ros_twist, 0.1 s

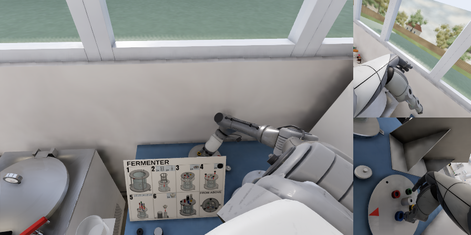R 443 -518 803, 30 7 -95, -22 98 0, 43, tips 12 10 134, 17 92 135, 7 47 80, -11 44 71. L 530 143 1512, 27 -85 -45, -96 -26 -7, 104, tips 9 10 133, 25 -112 135, 6 -113 135, -11 -113 131. Base. Head -38 44. Camera 120 -51 1624, 57 -44 -70, -61 -79 0

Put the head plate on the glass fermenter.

right_twist: {linear: {x: -0.002, y: -0.002, z: -0.050}, angular: {x: 0.00, y: 0.00, z: 0.00}}
right_gripper: {position: 0.044}
right_thumb: {thumb_x: 0.000, thumb_y: 0.000, thumb_z: 0.000}
right_index: {index_x: 0.000, index_y: 0.000, index_z: 0.000}
right_middle: {middle_x: 0.000, middle_y: 0.000, middle_z: 0.000}
right_ring: {ring_x: 0.000, ring_y: 0.000, ring_z: 0.000}
left_twist: {linear: {x: 0.000, y: 0.000, z: 0.000}, angular: {x: 0.00, y: 0.00, z: 0.00}}
left_gripper: {position: 0.104}
left_thumb: {thumb_x: 0.000, thumb_y: 0.000, thumb_z: 0.000}
left_index: {index_x: 0.000, index_y: 0.000, index_z: 0.000}
left_middle: {middle_x: 0.000, middle_y: 0.000, middle_z: 0.000}
left_ring: {ring_x: 0.000, ring_y: 0.000, ring_z: 0.000}
cmd_vel: {linear: {x: 0.000, y: 0.000}, angular: {z: 0.00}}
head: {pan: 0.00, tilt: 0.00}
